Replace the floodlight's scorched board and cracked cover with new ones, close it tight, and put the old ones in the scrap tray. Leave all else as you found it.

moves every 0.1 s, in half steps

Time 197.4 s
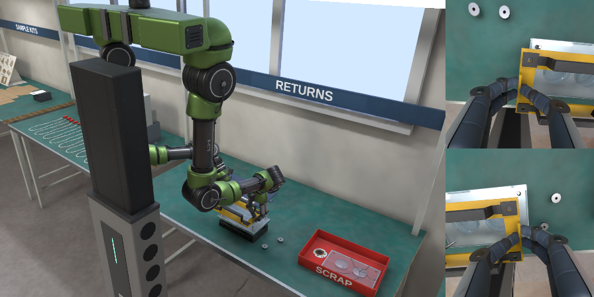C527 R537741563500600500577500436000t500493644i512508646m488508647e483668500 L500741595499600500576501435000t500507644i512491645m488492646e406669578

R520500477 L520502477
R510500489 L510500489
R504498494
hold
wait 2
R501498502 L500500500
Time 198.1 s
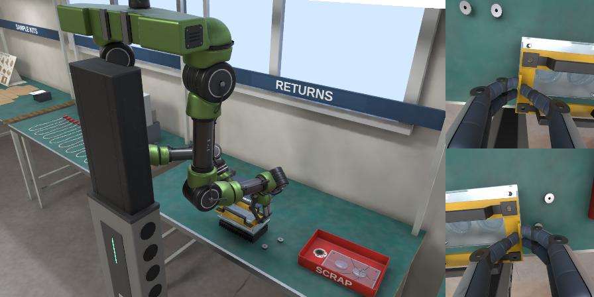C527 R539742561500600500577500436000t500493644i512508646m488508647e483668501 L502741592500600500576500435000t500507644i512491645m488492646e408669578

R504498505 L502500504
R506498508499500498500 L505500506499498498500
R507498510 L507500510
R507498510 L507500510
R507498510 L507500510
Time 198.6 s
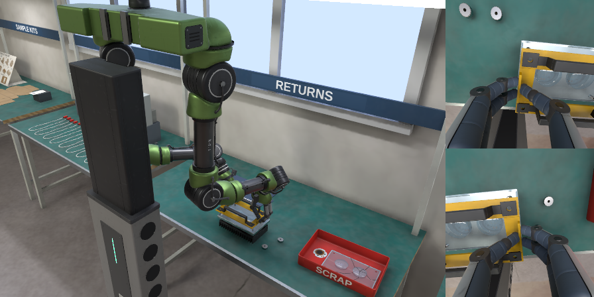C527 R540742563501600499577499436000t500493644i512508646m488508647e485668502 L503741594500600499577499436000t500507644i512491645m488491646e409668579

R509498509 L507500510
R509498509 L507500510499498498500
R507500510 L506502508
R506504508 L503506507
R503508505 L503508505500500500500
